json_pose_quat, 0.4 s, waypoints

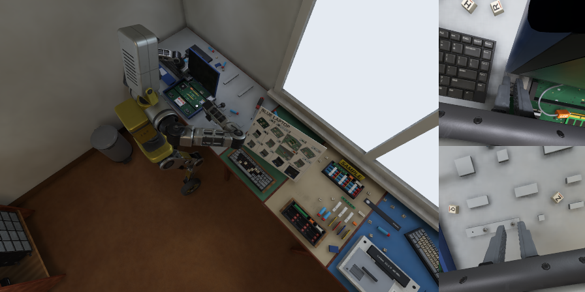R 352 -113 65, 21 2 -98, 7 -100 0, 20. L 430 358 42, 21 1 -98, 7 -100 0, 8. Base. Camera -53 -726 1268, 23 34 -91, 79 -61 -2
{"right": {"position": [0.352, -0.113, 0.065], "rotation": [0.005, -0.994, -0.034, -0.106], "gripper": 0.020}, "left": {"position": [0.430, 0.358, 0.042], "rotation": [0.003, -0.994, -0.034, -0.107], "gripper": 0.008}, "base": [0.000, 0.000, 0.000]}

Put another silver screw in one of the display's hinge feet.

{"right": {"position": [0.353, -0.112, 0.036], "rotation": [0.004, -0.994, -0.034, -0.105]}, "left": {"position": [0.429, 0.358, 0.049], "rotation": [0.003, -0.994, -0.034, -0.104], "gripper": 0.005}}
